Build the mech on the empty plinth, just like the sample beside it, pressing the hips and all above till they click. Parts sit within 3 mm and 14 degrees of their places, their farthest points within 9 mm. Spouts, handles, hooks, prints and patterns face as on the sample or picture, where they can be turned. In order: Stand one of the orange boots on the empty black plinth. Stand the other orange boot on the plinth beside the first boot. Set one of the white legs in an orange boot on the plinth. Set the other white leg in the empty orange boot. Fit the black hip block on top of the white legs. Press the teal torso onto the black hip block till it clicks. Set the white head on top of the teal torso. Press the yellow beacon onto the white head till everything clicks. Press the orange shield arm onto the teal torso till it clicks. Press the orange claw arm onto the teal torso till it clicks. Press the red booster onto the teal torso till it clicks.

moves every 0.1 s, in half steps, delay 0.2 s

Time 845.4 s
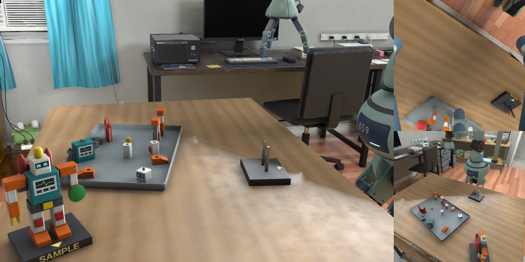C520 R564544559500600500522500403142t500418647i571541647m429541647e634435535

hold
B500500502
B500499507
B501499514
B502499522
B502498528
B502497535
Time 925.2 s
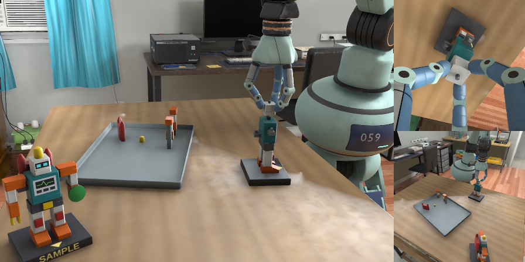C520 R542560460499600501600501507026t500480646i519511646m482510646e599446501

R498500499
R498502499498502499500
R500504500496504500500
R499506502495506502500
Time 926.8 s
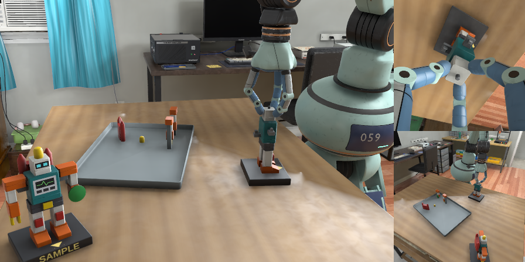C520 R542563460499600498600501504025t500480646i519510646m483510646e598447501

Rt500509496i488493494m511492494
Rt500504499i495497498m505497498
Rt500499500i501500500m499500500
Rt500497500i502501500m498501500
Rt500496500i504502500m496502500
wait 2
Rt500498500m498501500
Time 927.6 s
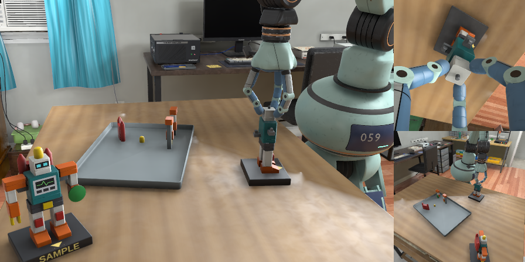C520 R542563460499600498600501504032t500476646i521512646m480512646e597447501

Rt500498500m498501500
R499486502t500498500i500501500
R496470503i500501501
R477458513500502500500
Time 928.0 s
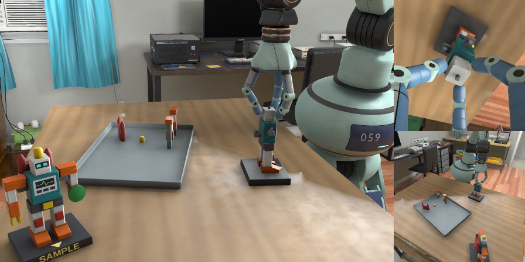C520 R542562460500600498600501504037t500474646i523513646m477513646e598446501

R453454527500506500500
R429470541500512500500
R411494549500514500500
R405512553500516500500
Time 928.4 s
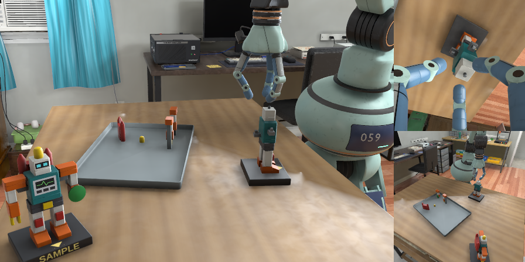C520 R533554466500600498600500499038t500473646i523514647m477514646e596445505

R406524555502520501500
R407530556502522501500
R408532555502522501500
R408532555502522501500
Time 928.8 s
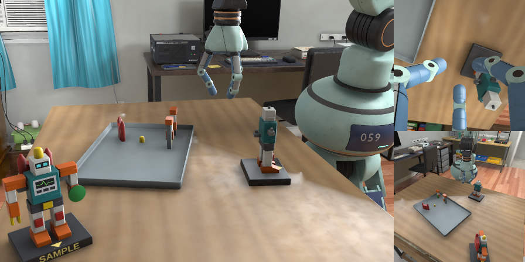C520 R512558478500600499599500485038t500473646i523514647m477514646e582452506

R409532553499522502500
R410532551499522502500
R409536553502522501500
R412540552502520501500
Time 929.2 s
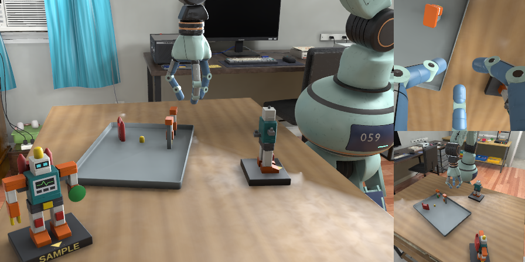C520 R492565490500600499595500469038t500473646i523514647m477514646e567462510

R412544552501520503500
R417552548501520503500
R424564543502518501500
R440572535500514500500
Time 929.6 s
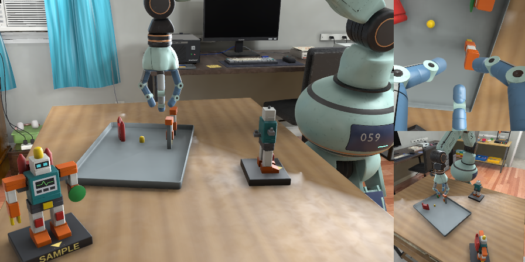C520 R473575501500600500589500454038t500473646i523514647m477514646e552477515

R456576526499512502500
R474564513
R490546506501502503500
R497524501
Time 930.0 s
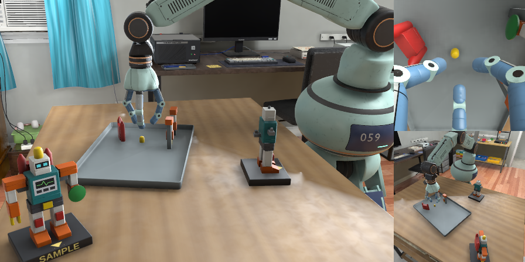C520 R463590507500600500585500447038t500473646i523514647m477514646e542493518

hold
hold
hold
R501508503500502500500t500504500i496497500m503498500
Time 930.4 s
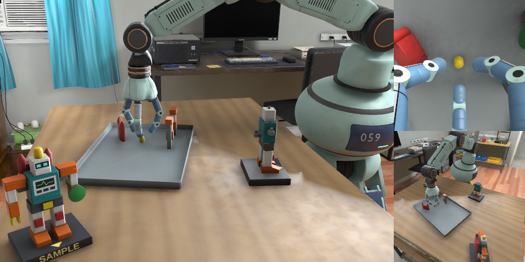C520 R463593507499600500585500447038t500473646i523514647m477514646e542495518

R500518504
R500522504t500504500i496497500m503498500
R499518502t500504500i495497500m504498500
R499514502t500504500i495498500
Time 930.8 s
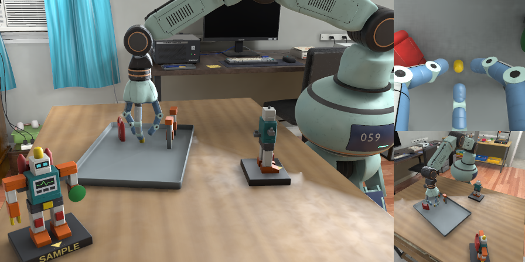C520 R463596508500600500584500446031t500477646i520511647m479512646e541497518

R500510500t500504501i495498500m504498501
Rt500504500i495497499m504498500
Rt500505500i495497500m504498500
R500500500t500505500i496497500m505497500
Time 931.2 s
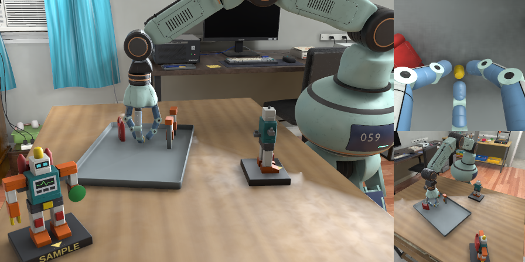C520 R463598508499600500584500446021t500481647i515509647m483510647e541498518

Rt500505500i496498500
Rt500505500i495497500m504497500
Rt500501500i499500500m505497500
Rt500504498i495497497m505497497
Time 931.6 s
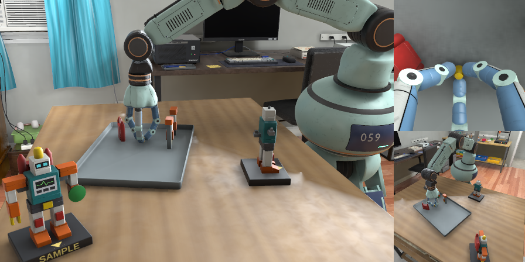C520 R463598508499600500584500446011t500487647i511506647m487508647e541498518

Rt500509495i489493492m512493493
Rt500513493i484491490m515491490
Rt500510495i488493493m512493493
hold
hold
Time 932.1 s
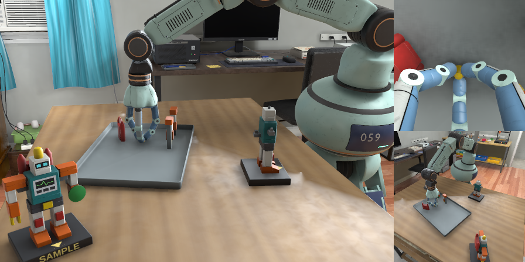C520 R463599508499600500584500446009t500487646i510505646m489507646e541498518

R500484500
R500464500
R506438497
R514418492500498500500
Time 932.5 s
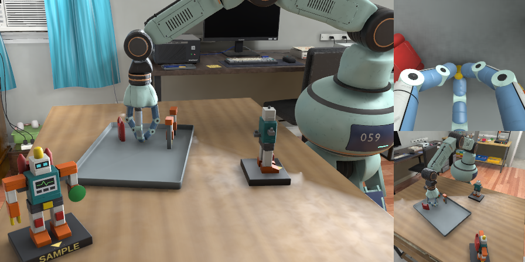C520 R463596508499600500584500446009t500487646i510505646m489507646e541496518

R534412480500494500500
R555418466500492500500
R571430457501490498500t500510495i487493492m512492492
R582442451499488497500t500511494i486492491m514491491
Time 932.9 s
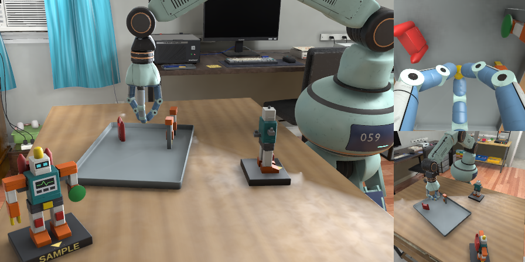C520 R468579505499600500586501448009t500487646i510505646m489507646e549480516

R588456448498486499500t500513493i484491490m515490490
R592462445500486500500m516489490
R592466445501486498500i483491489
R592470445501484498500
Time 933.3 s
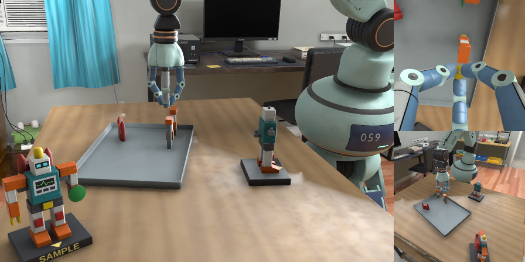C520 R486567494499600499590501457008t500488646i510505646m489507646e565463511

R592472445498484499500
R593470444498486499500
R593470444500486500500
R592472445501486498500
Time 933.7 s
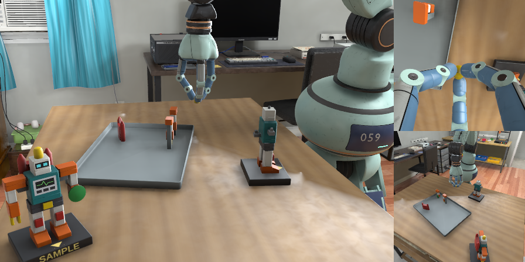C520 R506561482498600499594501467008t500488646i509505646m489507646e580453507

R592476445499488497500
R592478445498490499500
R584486450500490500500
R575494455501492498500
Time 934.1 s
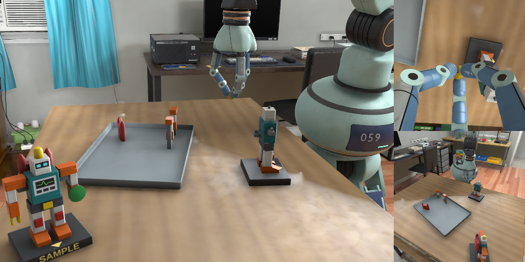C520 R526555470498600499597501476008t500488646i509505646m489507646e594446505

R552508467499496497500
R528516483
R511512492
hold
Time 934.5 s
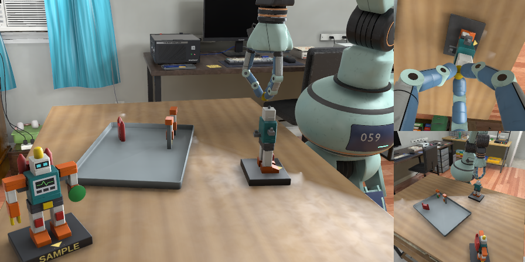C520 R540555461498600499598501481008t500488646i509505646m489507646e600444504

hold
hold
hold
R502500501499500502500
R502502501
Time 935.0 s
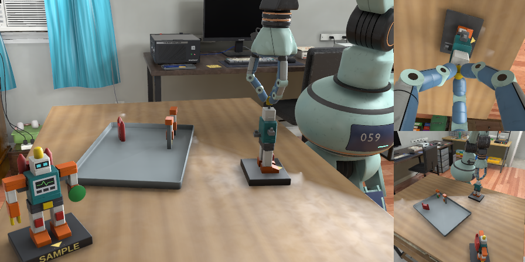C520 R541556461499600498598501481008t500488646i509505646m489507646e600444504

R502506501
R500512500t500513493i484491490m516489489
R500512500
R500512500
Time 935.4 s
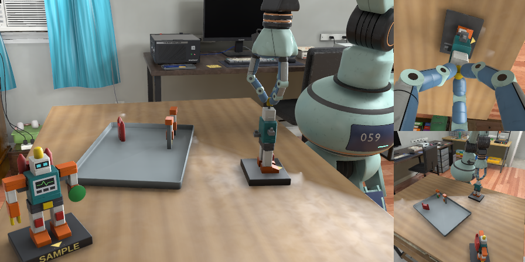C520 R541557461498600498598502481008t500488646i509505646m489507646e600444503

R500512500
R500512500
R500512500
R500500500
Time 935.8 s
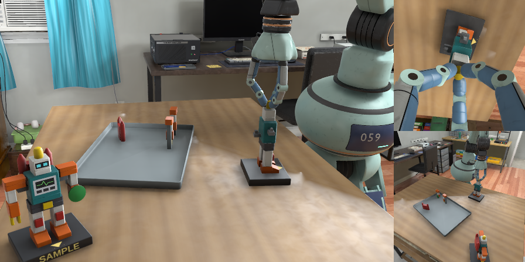C520 R541559461498600498598502481008t500488646i509505646m489507646e600445503

hold
hold
hold
hold
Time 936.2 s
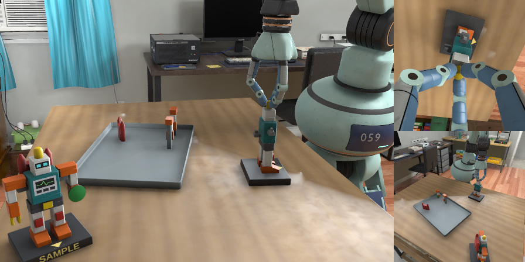C520 R541558461498600498598502481008t500488646i509505646m489507646e600445503

hold
Rt500516491i481490488m518487487
R499508502t500520488i476487483m524484482
R499512502t500521487i475486481m525484481
R502516501
R502520501
R500522500i476486482
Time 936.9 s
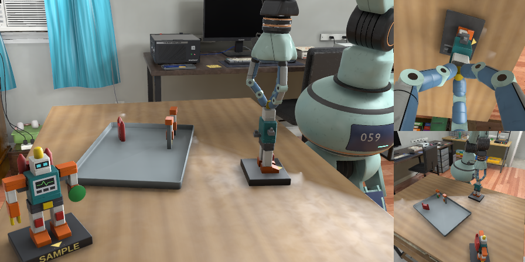C520 R541559461498600498598502481007t500488645i509505645m489507646e600445503

R500524500t500520488i475486481m526485481
R500530500
R502534501
R502536501
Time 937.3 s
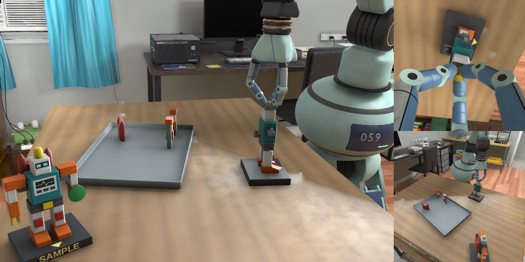C520 R541560461497600497598502481007t500488645i509505645m489507645e599445503

R500536500
R500536500
R498502499501500498500
hold
hold
